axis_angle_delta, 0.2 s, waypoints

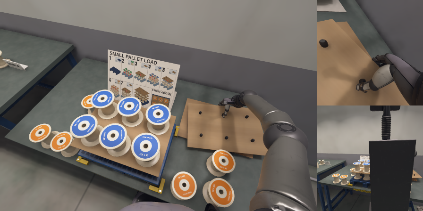R 591 -326 58, -27 15 -95, 96 1 -27, 63, tips 12 1 104, 17 80 105, 4 73 105, -10 74 102. Base. Camera 124 2 756, 57 4 -82, 7 -100 0

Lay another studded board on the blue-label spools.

position: -0.1 0.0 0.1; rotation: -0.01 1.00 0.01 0.5; gripper: 4.8; thumb: 0.2 3.4 -0.4; index: -0.1 -2.3 0.0; middle: 0.0 -0.4 0.0; ring: 0.0 -0.5 0.0
base: 0.0 0.0 0.0
